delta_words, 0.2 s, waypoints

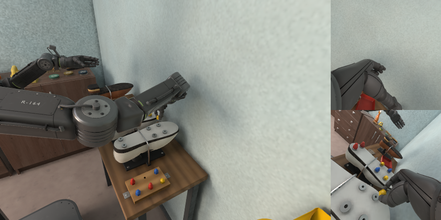R -15 426 632, 0 100 -1, -52 1 85, 5, tips 13 28 104, 14 52 105, 6 38 53, -9 35 47, -18 35 43. L -369 291 901, 93 9 -36, -36 -2 -93, 81, tips 13 10 103, 18 -89 104, 3 -89 105, -11 -90 102, -24 -88 86. Base. Camera 592, 2 53 85, 100 -3 0

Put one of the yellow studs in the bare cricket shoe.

R right 1 down 2 tipaway 0 close 5t501509498i501492498m500500500r500500500l500500500 L near 1 tipaway 0 B500500500
